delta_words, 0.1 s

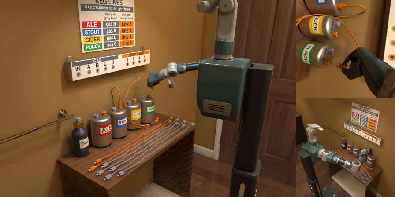R 27 450 1618, -16 65 74, -98 -1 -21, 4, tips 11 33 123, 17 59 124, 7 46 63, -10 43 56, -22 42 51. Base. Camera 727, 0 32 95, 100 -1 0

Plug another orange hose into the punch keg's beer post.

R left 9 down 17 away 19 tipaway 2 ccw 1 close 4t512539480i506466480m500500500r499500499l500500500 B500500500
